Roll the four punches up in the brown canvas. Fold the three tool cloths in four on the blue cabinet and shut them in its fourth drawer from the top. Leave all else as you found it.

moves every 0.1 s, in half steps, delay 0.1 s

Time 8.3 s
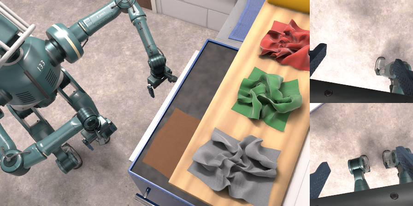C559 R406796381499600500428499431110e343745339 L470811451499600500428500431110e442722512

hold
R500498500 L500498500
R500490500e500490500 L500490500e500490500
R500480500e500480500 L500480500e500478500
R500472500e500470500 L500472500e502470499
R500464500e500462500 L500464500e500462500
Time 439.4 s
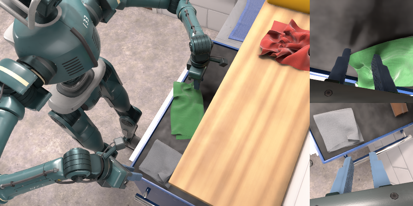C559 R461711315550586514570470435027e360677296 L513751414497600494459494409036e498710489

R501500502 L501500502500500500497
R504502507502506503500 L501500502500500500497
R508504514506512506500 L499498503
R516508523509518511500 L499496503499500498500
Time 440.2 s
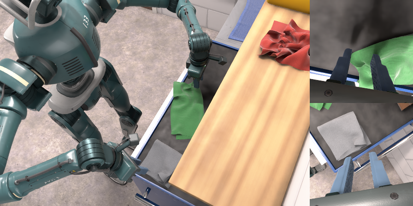C559 R466714323541590514558486420027e373676295 L513749416499600493458493409033e497709492

R527524535512526516500 L503486510498502497500
R529526539513526515500 L503486512
R529526539512524514500 L504486514499502498500
R531528538511524515500e557500511 L505484516496502498500
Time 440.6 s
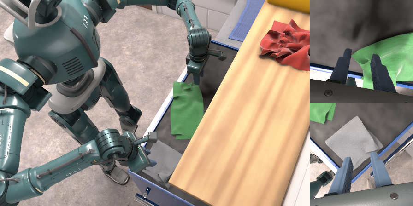C559 R472719331533593515543500410030e385677297 L513747418501600492457493410033e497707495

R532530539512524516500e555498512 L505482516
R533530541512524514500 L506482518499502498500
R533532541512524514503 L506482518498502497497
R534534543513524515500 L507482519
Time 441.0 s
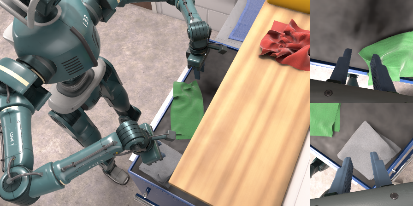C559 R480726340525595518525512404030e398678300 L514743422503599490456492411032e496705500

R535532544511524515500 L509480523497502499500
R537534543504520511500 L512478525496502498500
R538538542498518508500 L513476530495502496500
R540542541494516506500e557510534 L518474538494504497500
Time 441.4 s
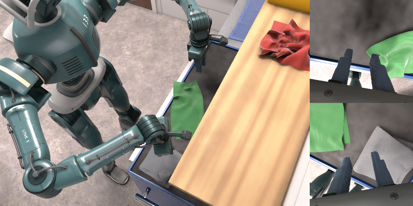C559 R488734350518596520506519402033e411681306 L517738427505599487455490411030e495702506

R541548543494514506500e557508539 L524472549494504497500
R545550546494512506500 L528470556494502497500
R547552545494512506500 L529468557494502497500
R537544536496510505500 L525474548495502496500
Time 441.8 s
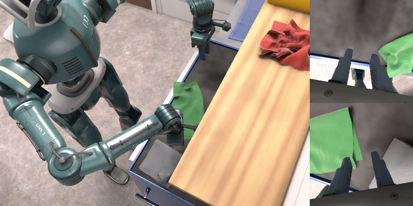C559 R497745360515598514495515401033e425685317 L522731438507598482452487413030e490696517

R526530524497508502500 L518482536496502498500
R511516512 L508490518
hold
R500500500500500500500
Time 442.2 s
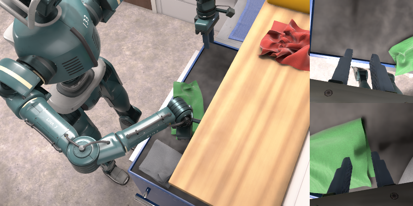C559 R502750364514598511490512401033e429687321 L525728445508598479451486414030e488694521

hold
R500500500
R502506499498498504500
R502512496496496509500
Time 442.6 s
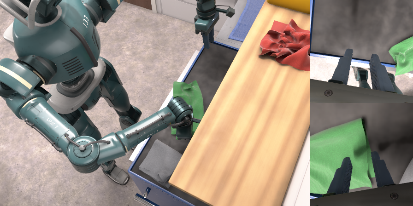C559 R502751364512599510490512401033e430687322 L525728445508598480451486414030e488694520

R501516497497496511500
R501514497496498509500
R501508497
R500504500
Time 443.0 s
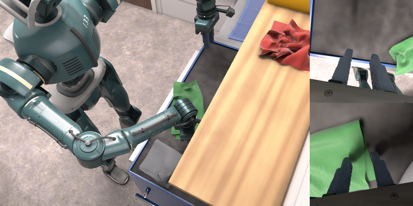C559 R502754364506600508491509401033e432688325 L525728445508598480451486414030e488694520

hold
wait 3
R500502500
R500506500
R500508500
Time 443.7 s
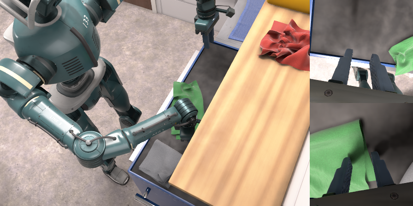C559 R502754364506600508491508401033e432688325 L525728445508598479451486414030e488694520

R500506500
R500506500
R500506500
R500500500
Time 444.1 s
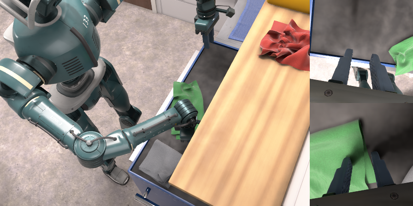C559 R502755364506600508491508401033e432689326 L525728445508598479451486414030e488694520

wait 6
R500502500
R500506500
R500508500
hold
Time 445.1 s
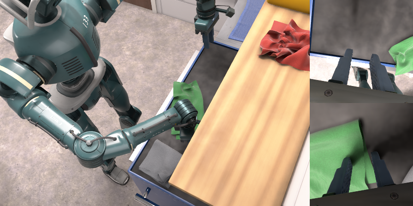C559 R502755364506600508491508401033e432689326 L525728445508598479451486414030e488694520

hold
R500510500
hold
R500508500503498501496
hold
R501508506502500499494
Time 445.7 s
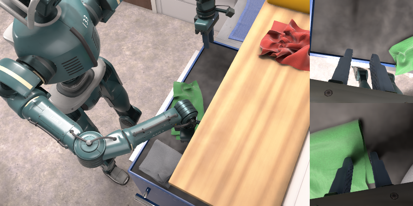C559 R502755363506600508492508401030e432689326 L525728445508598480451486414030e488694520

hold
R503508512502498499495
R501508513
R502508511503500501495
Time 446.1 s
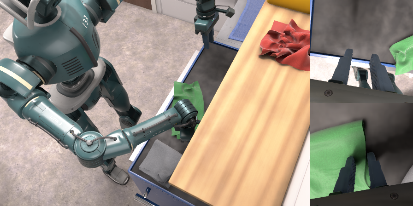C559 R502756364506600507492508401021e432689326 L525728445508598480451486414030e488694520

R501508509
R500508507502500499495
R500508507
R499510505500500500494
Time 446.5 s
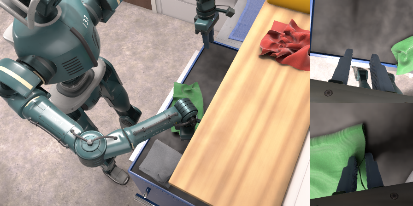C559 R503756365506599508491509401015e433689326 L525728445508598479451486414030e488694520

R500510507
R500508507501500502493
R500508504501500502493
R500510504500498500494
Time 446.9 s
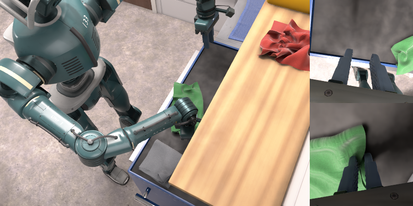C559 R503756366506599508491509401012e433689327 L525728445508598479451486414030e488694520

R499510505500498500494
R499508505500500500494
R499508505
hold
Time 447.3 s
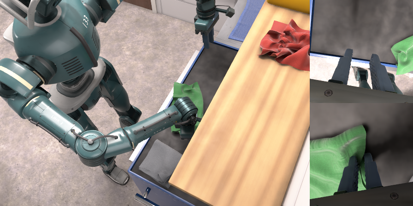C559 R503756366507599508492509401012e433689327 L525728445508598479451486414030e488694520

R499510503
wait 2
R499502503
R498494504500502500500
R499486505499504498500
R499480505498506497500
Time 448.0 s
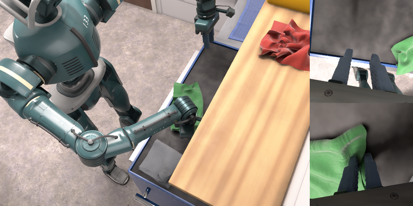C559 R502754367507599508490509401009e433689326 L525728445508598480451486414030e488694520

R499478505496506498495
R498480504496506498500
R497480506496506498500
R497482506496506498500
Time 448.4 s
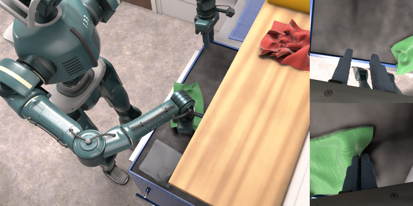C559 R502750368510599505485506401003e433686326 L525728445508598480451486414030e488694520

R497486506497504499500
R498490504499504498500
R499494503
R500498500500500500500
